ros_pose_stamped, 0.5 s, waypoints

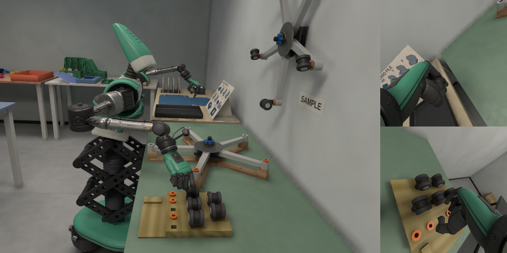R 340 -683 94, 0 0 -100, 62 -79 0, 21, tips 16 22 107, 17 72 108, 6 44 74, -10 40 66, -22 39 60. L 481 398 206, 0 -1 -100, -99 10 0, 0, tips 21 -44 80, 18 -48 125, 6 -44 74, -10 -40 66, -22 -39 60. Base. Camera 277 -1485 590, 9 95 -31, 100 -8 6
right_pose: {position: {x: 0.3399, y: -0.6830, z: 0.0944}, orientation: {x: -0.946, y: -0.325, z: 0.000, w: 0.000}}
right_gripper: {position: 0.0212}
right_thumb: {thumb_x: 0.0164, thumb_y: 0.0219, thumb_z: 0.1066}
right_index: {index_x: 0.0168, index_y: 0.0724, index_z: 0.1076}
right_middle: {middle_x: 0.0063, middle_y: 0.0437, middle_z: 0.0741}
right_ring: {ring_x: -0.0097, ring_y: 0.0402, ring_z: 0.0663}
right_little: {little_x: -0.0215, little_y: 0.0389, little_z: 0.0599}
left_pose: {position: {x: 0.4812, y: 0.3983, z: 0.2057}, orientation: {x: 0.671, y: -0.742, z: 0.001, w: 0.003}}
left_gripper: {position: 0.0000}
left_thumb: {thumb_x: 0.0213, thumb_y: -0.0438, thumb_z: 0.0804}
left_index: {index_x: 0.0175, index_y: -0.0478, index_z: 0.1246}
left_middle: {middle_x: 0.0060, middle_y: -0.0436, middle_z: 0.0742}
left_ring: {ring_x: -0.0097, ring_y: -0.0398, ring_z: 0.0664}
left_little: {little_x: -0.0223, little_y: -0.0391, little_z: 0.0601}
base: {forward: 0.0000, left: 0.0000, turn_left: 0.000}

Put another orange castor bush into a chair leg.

right_pose: {position: {x: 0.3106, y: -0.7504, z: 0.0668}, orientation: {x: -0.965, y: -0.261, z: 0.000, w: -0.004}}
right_thumb: {thumb_x: 0.0169, thumb_y: 0.0218, thumb_z: 0.1065}
right_index: {index_x: 0.0164, index_y: 0.0731, index_z: 0.1077}
right_middle: {middle_x: 0.0062, middle_y: 0.0440, middle_z: 0.0744}
right_ring: {ring_x: -0.0098, ring_y: 0.0396, ring_z: 0.0663}
right_little: {little_x: -0.0214, little_y: 0.0390, little_z: 0.0599}
left_pose: {position: {x: 0.4814, y: 0.3982, z: 0.2060}, orientation: {x: 0.671, y: -0.742, z: 0.001, w: 0.002}}
left_thumb: {thumb_x: 0.0207, thumb_y: -0.0446, thumb_z: 0.0805}
left_index: {index_x: 0.0175, index_y: -0.0479, index_z: 0.1248}
left_middle: {middle_x: 0.0066, middle_y: -0.0439, middle_z: 0.0744}
left_ring: {ring_x: -0.0097, ring_y: -0.0402, ring_z: 0.0668}
left_little: {little_x: -0.0221, little_y: -0.0382, little_z: 0.0603}
base: {forward: 0.0000, left: -0.0001, turn_left: 0.000}
